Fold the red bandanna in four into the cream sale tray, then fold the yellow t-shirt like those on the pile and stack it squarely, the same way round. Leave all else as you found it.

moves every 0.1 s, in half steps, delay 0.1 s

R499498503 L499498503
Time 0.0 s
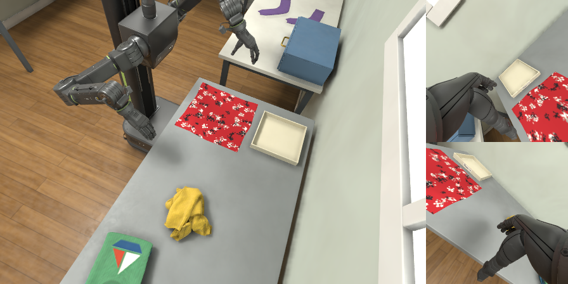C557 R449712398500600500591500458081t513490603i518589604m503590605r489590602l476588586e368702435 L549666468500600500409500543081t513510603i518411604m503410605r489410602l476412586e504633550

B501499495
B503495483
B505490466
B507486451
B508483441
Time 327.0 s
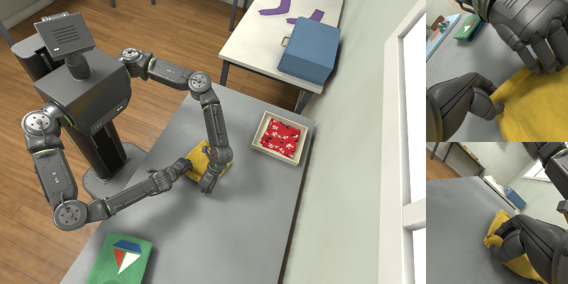C557 R490745372516596523555471579008t513533602i518553605m503555604r489553603l477553591e408703307 L517745355513597519556477580008t514467601i517448604m503446604r489447602l477446592e504677432

Rt500504499i500495499 Li500506499m500502500r500502500l500502500
Rt501505499i500495499 Lt501492498m500503500r500502500l500502500
Rt501509497i500493498m501496499l500499500 Li500507498r500502500
Rt501511496i500492497r500497499 Lt501491497m500503499r500502500l500502500
Rl500499500 Lt501490496i500508498m500504499r500502500
Ri500492498m500496499 Lr500502500l500502500
hold
Rl500499500 Lr500502500
Rt501511496i499492497m500496499r500497499 Lt500489496i500508497
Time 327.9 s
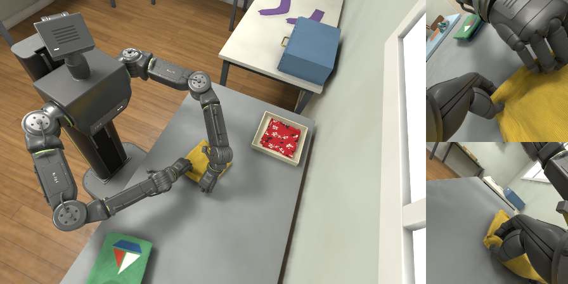C557 R490745372517595524555470578007t513532602i518551605m503552604r489551603l477550591e408704307 L517745355513597519556476579005t514467602i518449605m503448604r489452602l477451592e504677431

Ll500501500
Ri499491497l500499500 Lm501503499
Rt501512496m500496499
Rr501497500
Lm500504499
Rr501496499
Rl500499500
Rm500495498 Li499509498
hold
Li499509497
Rm501496499 Lt500488496m500504499r500502500l500501500
Li500509497
R501496502499500503500 L502494504
R502486505497500503500t501513495i500490497 L503484507498500501500i500510497m500504498
R504476509495500504500 L504474509496500502500t500487495m500505498l500501500
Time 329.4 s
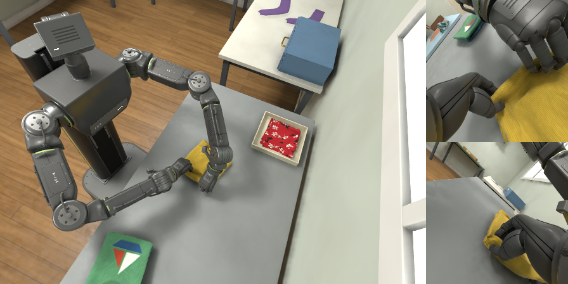C557 R491745372517596524555471578006t513532603i517551605m504551605r490549603l476548591e408704307 L517745355513597519556476579005t514467603i518449605m503449605r489453603l477452592e504677431

R506468513493500503500e522468501 L505468511495500502500r501502499e504484514
R506464515493500503500m500496499 L505464511495500502500
R506464513493500503500r500497500 L505464511495500502500
R506464513493500505500i500490497l500499500 L505464511495500504500r500501500
R506464513493500505500m500496498 L505464511495500504500
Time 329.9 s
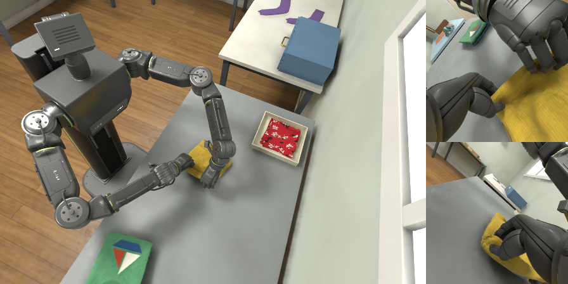C557 R492739374514597520556476580006t513532603i517551605m504550605r490548603l476548591e412698307 L518738357512598516556480580004t514467603i518450605m503450605r490454602l477453592e505674435

R505470511t501514495 L504470509
R501480508i500490496
R499490503498500501500r500498499
Ri499489496m500496498
R498498501
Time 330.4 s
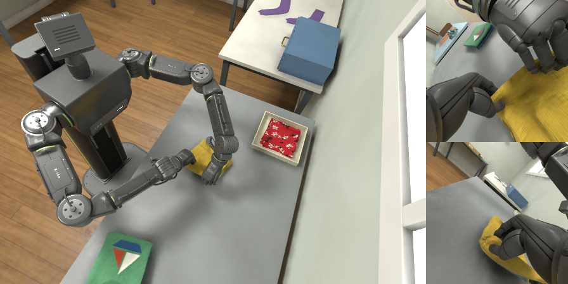C557 R493734376512598517556479580006t513532603i518551605m504550605r489547603l476547591e415694307 L519734358510598514557482581004t514467603i518450605m503450605r489455603l477453592e505672437

hold
hold
hold
L499500503
L500500504
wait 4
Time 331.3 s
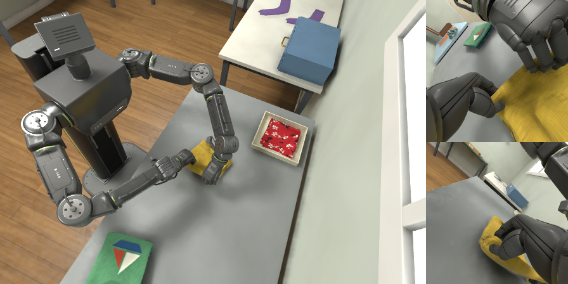C557 R493734376512598517556479580006t513532603i517551605m503550605r489547603l476547591e415694307 L519734359510598514557482581004t514467603i518450605m503450605r489455603l477453592e505672438

R506480513496500502500 L506480513496500502500
R512460523493500505500 L512460523493500503500
R518444531492500506500 L518444531492500506500
R519440533490502507500 L519438533492500506500e504478533
R518438531490502507500 L518436531492500506500
R517436528490500507500e537448525 L517436528492500506500
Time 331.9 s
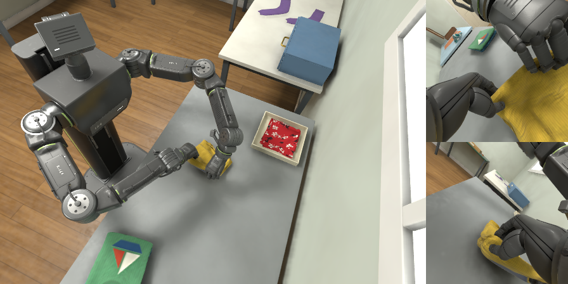C557 R496727380509599513557484581006t513532603i517551605m503550605r489547603l476547591e420689310 L522727363507599510557487581004t514467603i518450605m503450605r489455603l477453592e507670443

R513434525492500506500 L512436523492500506500
R512434521491500504500m500496499 L512434521493500505500
R508434518491500504500 L510434517493500505500
R507432516492500506500 L509432516495500504500
R506430515493500505500r500498499l501499500 L506430515495500504500
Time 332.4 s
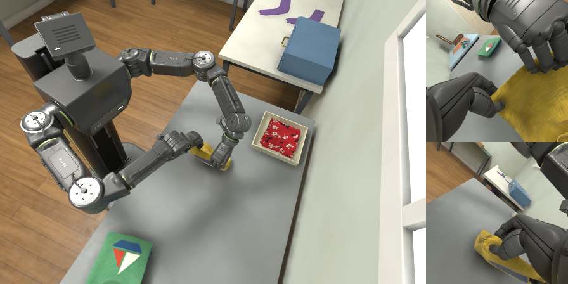C557 R499715384505600507557492581006t513532604i517551605m503550605r489547603l476547591e427678315 L525715367504600505557493582004t514467603i518450605m503450605r489455603l477453592e507665449

R506428515493500505500 L506430513495500504500
R505430511493500503500t501515494 L505430511493500503500
R503430507493500503500e515452524 L501430508495500502500e493476499
R499430503e508456518 L499430503496500502500e491472491
R495430498e503460512 L495430498e490470483
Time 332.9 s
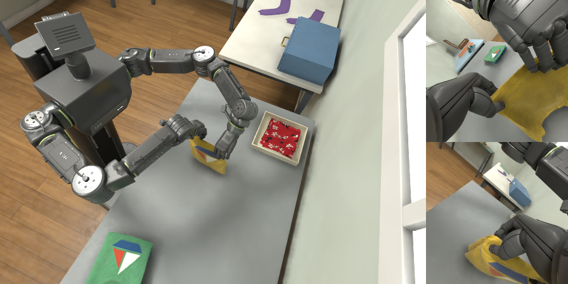C557 R501700387501600501558499582005t513532604i517550605m503549605r489546602l477546591e431669320 L527700369501600501557499582004t514466603i518450605m503450605r489454603l477453592e506661451

R491430491e498466505 L491430491e488470477
R487432486500500500500e495468502 L487432486e488470473
R483434481e490468498 L483432481i499511496e484462468
R482436479e485464496 L482436479e478454466
R485454485e488472497 L485454485e482462473
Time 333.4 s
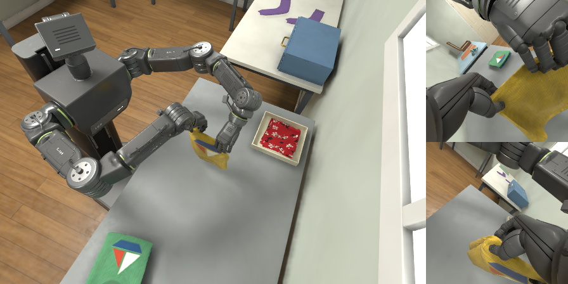C557 R499686385500600500558500582006t513532604i517550605m503549605r489546602l477546591e430661321 L526686368500600500557500582004t514466603i518450605m503450605r489454603l477453592e504654448

R490474491 L490474491e487478481
Le495492489
hold
hold
hold
